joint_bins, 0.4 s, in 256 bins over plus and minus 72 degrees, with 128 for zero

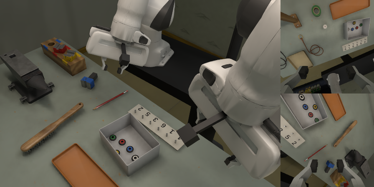R joints -13 -22 39 152 -1 21 -25, 505 -171 219, 47 -3 -88, 70 -59 40, 40. L joints -77 18 93 107 -11 68 -184, 632 252 334, 7 -16 -98, -40 -91 12, 80. Camera 939 324 729, -55 -47 -69, -65 76 0

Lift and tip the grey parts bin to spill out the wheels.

92 127 175 126 123 117 201 127 128 128 128 128 128 128 128 255
